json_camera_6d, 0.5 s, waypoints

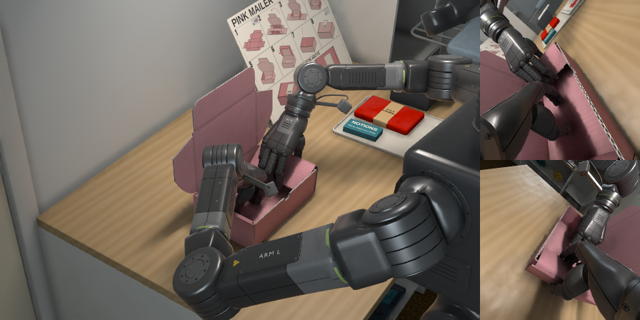R 107 29 1652, 2 78 62, -60 50 -62, 52, tips 16 18 124, 21 85 126, 4 86 125, -12 88 122, -28 88 109. L 16 101 1594, -11 74 66, -55 51 -67, 45, tips 18 -18 124, 23 -78 125, 7 -77 125, -10 -40 66, -21 -39 60. Base. Camera 1044, 0 -81 -59
{"right": {"position": [0.107, 0.029, 1.652], "rotation": [0.796, 0.363, -0.484, -0.605, 0.505, -0.616], "gripper": 0.052, "thumb": [0.016, 0.018, 0.124], "index": [0.021, 0.085, 0.126], "middle": [0.004, 0.086, 0.125], "ring": [-0.012, 0.088, 0.122], "little": [-0.028, 0.088, 0.109]}, "left": {"position": [0.016, 0.101, 1.594], "rotation": [0.830, 0.436, -0.347, -0.545, 0.508, -0.667], "gripper": 0.045, "thumb": [0.018, -0.018, 0.124], "index": [0.023, -0.078, 0.125], "middle": [0.007, -0.077, 0.125], "ring": [-0.010, -0.040, 0.066], "little": [-0.021, -0.039, 0.060]}, "base": [0.000, 0.000, 0.000]}

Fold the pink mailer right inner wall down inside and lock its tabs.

{"right": {"position": [0.111, 0.039, 1.666], "rotation": [0.796, 0.363, -0.484, -0.597, 0.598, -0.535], "gripper": 0.000, "thumb": [0.018, 0.051, 0.115], "index": [0.020, 0.057, 0.121], "middle": [0.004, 0.069, 0.123], "ring": [-0.012, 0.076, 0.121], "little": [-0.028, 0.074, 0.109]}, "left": {"position": [0.014, 0.116, 1.602], "rotation": [0.831, 0.434, -0.348, -0.543, 0.499, -0.675], "gripper": 0.048, "thumb": [0.014, -0.017, 0.124], "index": [0.024, -0.081, 0.126], "middle": [0.007, -0.077, 0.125], "ring": [-0.010, -0.040, 0.067], "little": [-0.021, -0.039, 0.060]}, "base": [0.000, 0.000, 0.000]}
